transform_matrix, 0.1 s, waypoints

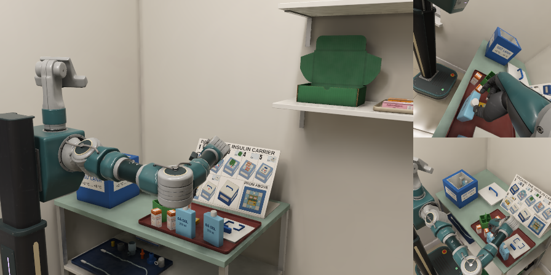R 334 -343 162, -15 2 -99, 11 99 1, 20, tips 16 23 124, 15 71 126, 7 44 74, -10 40 66, -22 39 60. Base. Camera -716 -1089 677, 83 52 -22, 54 -84 2
matrix: -0.982 0.113 -0.148 0.334 0.111 0.994 0.024 -0.343 0.150 0.007 -0.989 0.162; gripper: 0.020; thumb: 0.016 0.023 0.124; index: 0.015 0.071 0.126; middle: 0.007 0.044 0.074; ring: -0.010 0.040 0.066; little: -0.022 0.039 0.060
base: 0.000 0.000 0.000

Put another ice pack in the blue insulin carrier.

matrix: -0.983 0.113 -0.145 0.334 0.110 0.994 0.027 -0.342 0.147 0.011 -0.989 0.133; gripper: 0.021; index: 0.015 0.072 0.126; little: -0.021 0.039 0.060
base: 0.000 0.000 -0.001
